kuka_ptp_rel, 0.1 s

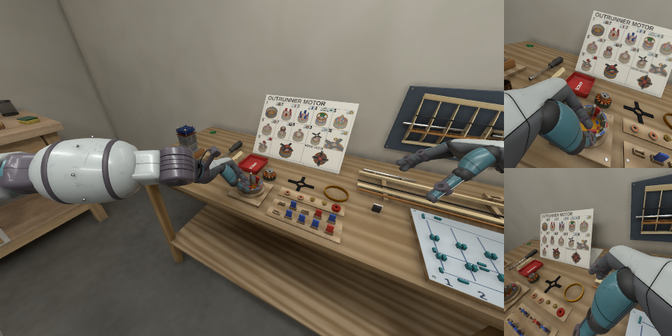R joints -25 123 57 104 130 -30 25, 773 -146 177, -18 65 -74, 97 26 -1, 119, tips 21 -14 152, 30 130 154, 6 130 155. L joints 98 85 -72 132 41 -45 113, 677 298 51, 33 -59 -73, -86 -51 2, 0, tips 21 -44 153, 25 -72 155, 9 -56 79. Torso joints 292. Base. Head 29 32. Camera 253 43 438, 74 40 -54, 48 -88 0

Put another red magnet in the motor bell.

L: PTP_REL {A1 0.71, A2 0.41, A3 0.87, A4 0.37, A5 1.94, A6 -0.72, A7 -1.05}
L: GRIP(0.3)
L: SET_middle({middle_x 0.0, middle_y 0.4, middle_z 5.0})
